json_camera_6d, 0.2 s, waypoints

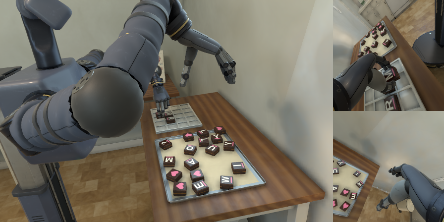R 101 -80 629, 10 91 41, 99 -11 1, 96, tips 15 -12 123, 21 106 124, 4 106 125, -13 107 122, -28 104 102. L -33 11 1272, 11 91 40, -21 -38 90, 37, tips 15 -20 125, 24 -72 125, 7 -73 125, -10 -41 61, -22 -40 55. Camera 601, -10 -91 -41
{"right": {"position": [0.101, -0.080, 0.629], "rotation": [-0.053, -0.405, 0.913, 0.994, -0.114, 0.008], "gripper": 0.096, "thumb": [0.015, -0.012, 0.123], "index": [0.021, 0.106, 0.124], "middle": [0.004, 0.106, 0.125], "ring": [-0.013, 0.107, 0.122], "little": [-0.028, 0.104, 0.102]}, "left": {"position": [-0.033, 0.011, 1.272], "rotation": [-0.972, 0.181, -0.150, -0.209, -0.377, 0.902], "gripper": 0.037, "thumb": [0.015, -0.020, 0.125], "index": [0.024, -0.072, 0.125], "middle": [0.007, -0.073, 0.125], "ring": [-0.010, -0.041, 0.061], "little": [-0.022, -0.040, 0.055]}}

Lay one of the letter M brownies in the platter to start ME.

{"right": {"position": [0.101, -0.080, 0.628], "rotation": [-0.053, -0.404, 0.913, 0.994, -0.113, 0.008], "gripper": 0.096, "thumb": [0.015, -0.012, 0.123], "index": [0.021, 0.106, 0.124], "middle": [0.004, 0.106, 0.125], "ring": [-0.013, 0.107, 0.122], "little": [-0.028, 0.104, 0.102]}, "left": {"position": [-0.043, -0.012, 1.328], "rotation": [-0.975, 0.175, -0.136, -0.195, -0.381, 0.904], "gripper": 0.023, "thumb": [0.015, -0.024, 0.124], "index": [0.023, -0.070, 0.125], "middle": [0.006, -0.072, 0.125], "ring": [-0.010, -0.041, 0.060], "little": [-0.021, -0.040, 0.055]}}
